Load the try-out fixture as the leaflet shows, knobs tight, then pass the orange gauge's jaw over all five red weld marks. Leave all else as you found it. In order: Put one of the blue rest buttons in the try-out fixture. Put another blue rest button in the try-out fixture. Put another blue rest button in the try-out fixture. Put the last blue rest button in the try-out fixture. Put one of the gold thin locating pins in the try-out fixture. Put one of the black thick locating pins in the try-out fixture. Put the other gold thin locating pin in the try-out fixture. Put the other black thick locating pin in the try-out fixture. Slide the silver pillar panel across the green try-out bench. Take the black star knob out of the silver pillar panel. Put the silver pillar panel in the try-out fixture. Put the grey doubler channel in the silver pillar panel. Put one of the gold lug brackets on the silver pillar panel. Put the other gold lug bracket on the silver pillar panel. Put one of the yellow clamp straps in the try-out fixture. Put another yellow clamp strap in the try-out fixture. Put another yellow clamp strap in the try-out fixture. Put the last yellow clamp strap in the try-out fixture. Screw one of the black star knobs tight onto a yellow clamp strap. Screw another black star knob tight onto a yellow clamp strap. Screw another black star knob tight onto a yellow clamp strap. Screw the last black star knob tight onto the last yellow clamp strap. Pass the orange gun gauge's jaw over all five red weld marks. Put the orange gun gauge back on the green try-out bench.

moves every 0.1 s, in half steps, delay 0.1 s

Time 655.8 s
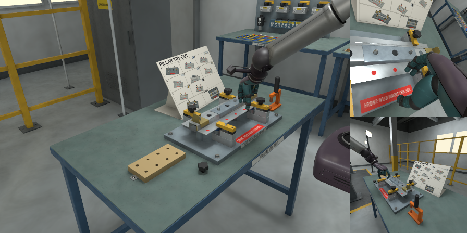C527 R562615496501600500489500599053t515513625i524580625m506580625r490540566l478539560e626508433

R390524369499462502500
R391526370499460502500
R391526370499460502500
R393530370499462502500
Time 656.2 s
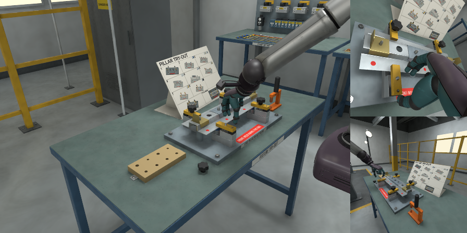C527 R544619475500600501468499595053t515513625i524580625m506580625r490540566l478539560e619510431

R394536373500462500500
R403544382498466499500
R414552395498468499500
R433560418499474502500
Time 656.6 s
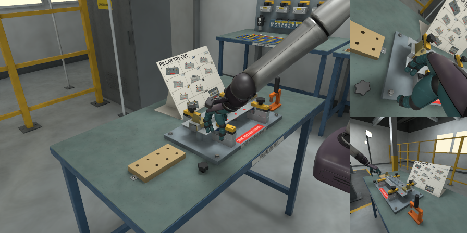C527 R527625455501600501450500586053t515513625i524580625m506580625r490540566l478539560e607514427

R452566442499482502500
R472558464499488502500
R486538481
hold
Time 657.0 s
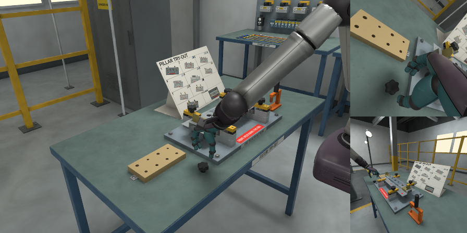C527 R519635446501600500441500581053t515513625i524580625m506580625r490540566l478539560e598519423

R501504498
hold
hold
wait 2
R505498503
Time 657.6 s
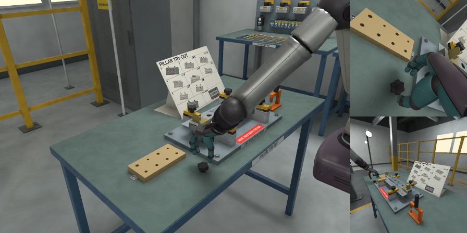C527 R519637445500600500440500580053t515513625i524580625m506580625r490540566l478539560e598520423

hold
hold
hold
hold
R503518499t501503500i500498500m500499500
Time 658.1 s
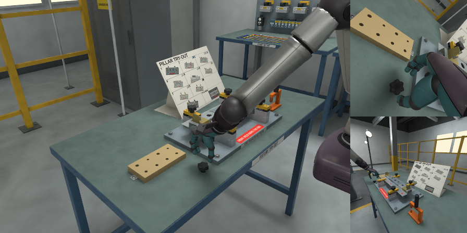C527 R519637446500600500440500580053t515513625i524580625m506580625r490540566l478539560e598519423

R504538497t501510499i500495500m500495500r500500498l501501498
R504556497t500504500i500498500m500498500r500501500l500500499
R504556497t500510498i499494499m500494499r500500498l500500498
R503544499t500503500i500495500m500495500r500500501l500500501
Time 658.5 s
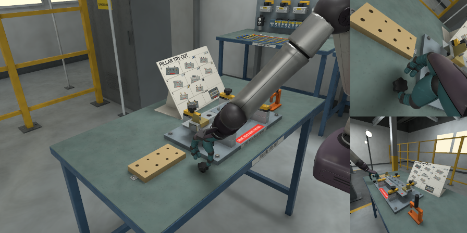C527 R519644445501600500440500580041t515520624i524576625m506577625r490541565l478539559e593523420

R504528502t500503500i500495500
R503512499t500497501i500496501m500496501
Ri500495500m500495500
Ri500495500m500495500
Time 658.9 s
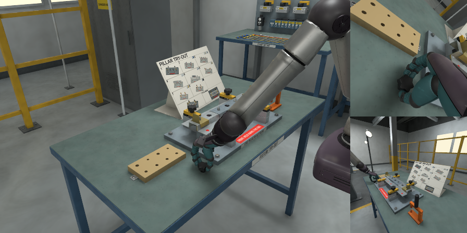C527 R519647445500600500440500580034t515521625i523570626m506570625r490540566l479539560e591525418

Ri500494500m500495500
Ri500494500m500495500
Rt500507499i500497499m500498499
Rt501520496i499494498m500495497r500500498l500500498
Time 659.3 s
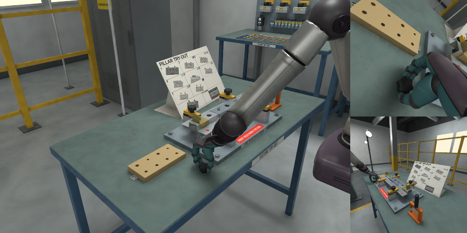C527 R519647445500600500440500580032t515519625i524565626m506566626r490540566l479539560e591525418

Rt503530491i498490496m499490495r500500497l501500497
Rt503530491i498487496m499487495r500500497
Rt503529491i498484495m499485495r500500497l501501497
R504494502r500500497
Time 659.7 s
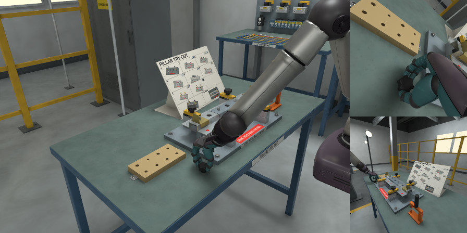C527 R519647445500600500440500580029t515523624i523567626m506567625r490540562l479540556e591525418

R504478505499496502500r500500497l500500498
R509458512499488502500m500486494r500500497l500500498
R519440524499470502500
R530432537500452500500r500501497l500501498
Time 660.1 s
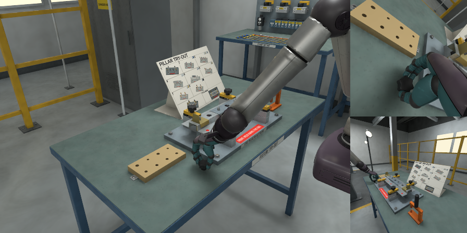C527 R520643447500600500436500577029t515522624i523566625m506566625r490540559l479540553e595521421

R531440542500444500500
R531452540502446501500
R528464536500450500500r500501499l500501499
R527470533500454500500
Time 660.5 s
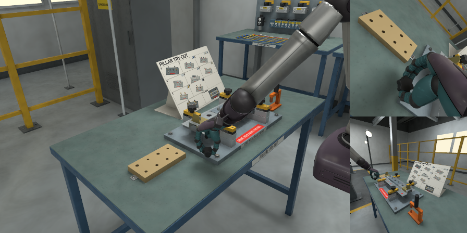C527 R524634453500600500417500555029t515522624i523566625m507566625r490541557l478541552e605515429

R526470535500454500500
R525472534499458502500r499501499
R522474530499460502500e551490594
R521478528499464502500e551498599
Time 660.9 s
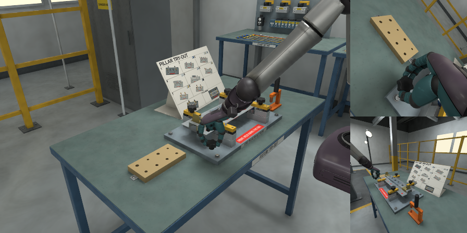C527 R528630458500600500406500534029t515522624i523566625m507566625r490542556l478542551e613512442

R520478527500464500500e553504602
R520480527500466500500
R519480528500466500500
R520478527499466502500
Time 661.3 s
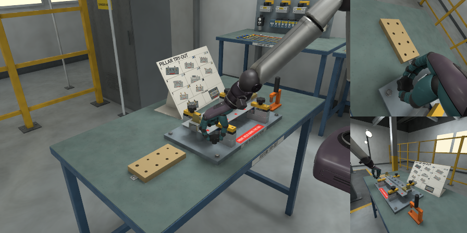C527 R531628462501600500401501516029t515522624i523566625m507566625r490542556l478542551e621513458

R520478529499462502500e566534612
R526472535499454502500e582550629
R531468542499442502500e594574648
R537462550499434502500
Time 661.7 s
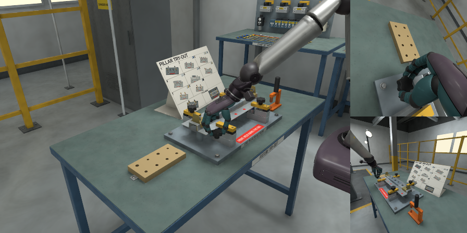C527 R535624468501600500401501488029t515522624i523566625m507566625r490542556l478542551e632520477

R542458560499424502500
R547452572499410502500
R549460573497408501500
R544478565497418501500
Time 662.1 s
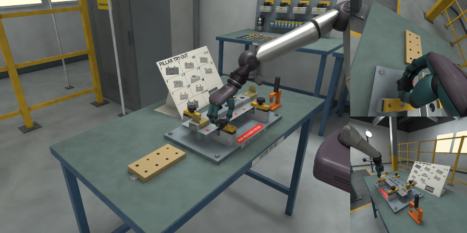C527 R541618477500600500413500451029t515522624i523566625m507566625r490542556l478542551e647540501

R532494545497442501500
R520502522500466500500
hold
R504500500501494498500
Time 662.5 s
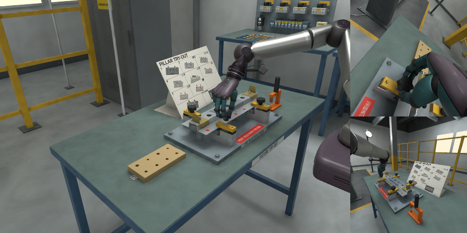C527 R544617483500600499428499430029t515522624i523566625m507566625r490542556l478542551e649551508

hold
R501500498
hold
hold
hold
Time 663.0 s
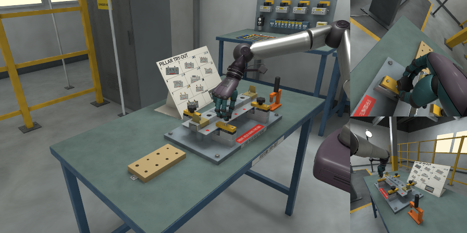C527 R545617483500600499429500430029t515522624i523566625m507566625r490542556l478542551e649551508

R499500497
hold
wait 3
R501508498
R502516496501500503500
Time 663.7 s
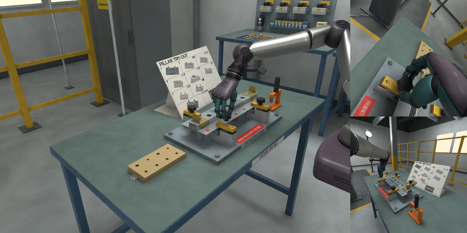C527 R544617483500600499429500430029t515522624i523566625m507566625r490542556l478542551e648551508

R502520496
R503520499501508503500
R502512501501544503500
R500506500500586500500
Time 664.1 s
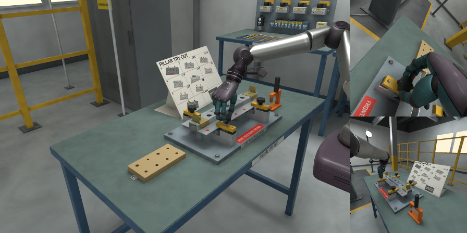C527 R544620483499600499427499431029t515522624i523566625m507566625r490542556l478542551e649551508

R501500498500614500500
R501500498500622500500
R503502499499616502500
R503500499501600503500
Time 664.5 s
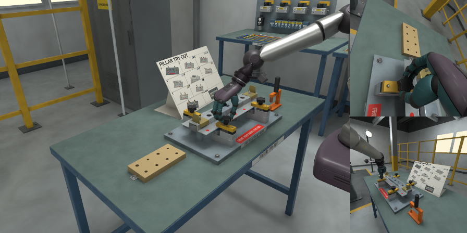C527 R544621483500600500402500481029t514522624i523565625m507566625r490542556l478542551e648526487

R503500499501582503500
R504500500502570501500e430430350
R504500500502562501500t506529491i498486495r500501500
R503500499502560501500e441466383
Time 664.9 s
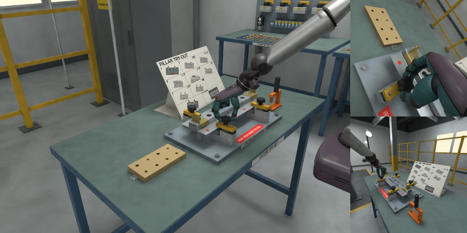C527 R544621483500600500404500526029t513522624i523565625m507567625r490542556l478542551e636512462

R504498497502560501500
R504498497500564500500
R504498497500568500500e461492433
R503498499502570501500
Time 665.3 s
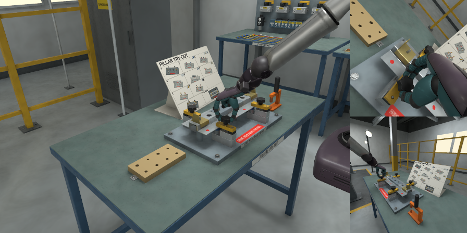C527 R544621484500600500417500556029t513523624i523566625m507567625r490543556l478542551e629509447

R503498499504574502500t507528491m499484494
R503498499502596501500
R503498499502622501500
R503494499502644501500
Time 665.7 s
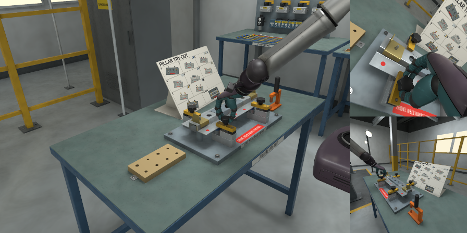C527 R544621484500600500449500586029t515523624i523566625m507567625r490543556l478542551e622510444

R504492497503650499500
R502490496503616499500
R500490496501570498500
R500492496501530498500
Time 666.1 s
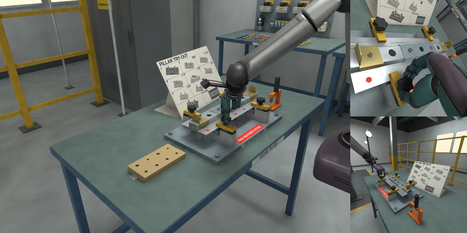C527 R545621484500600501519499598029t516523624i523566625m506567625r490543556l478542551e610514445

hold
hold
hold
R503494504t503523494i499487496m499488495
